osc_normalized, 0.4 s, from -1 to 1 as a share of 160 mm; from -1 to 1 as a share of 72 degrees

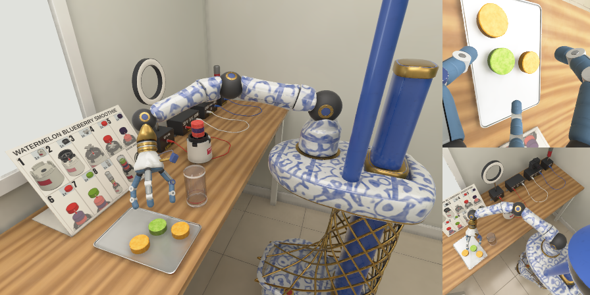R 456 484 95, -39 49 -78, 44 84 31, 108, tips 0 -63 147, 54 31 147, -53 31 147. Base. Camera 2 920 585, 40 -79 -47, -90 -44 -3

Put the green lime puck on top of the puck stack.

[-0.018, 0.025, -0.029, 0.000, 0.000, 0.000, -0.49, 0.000, 0.026, 0.000, -0.008, -0.007, 0.000, 0.008, -0.007, 0.000, 0.000, 0.000, 0.000]
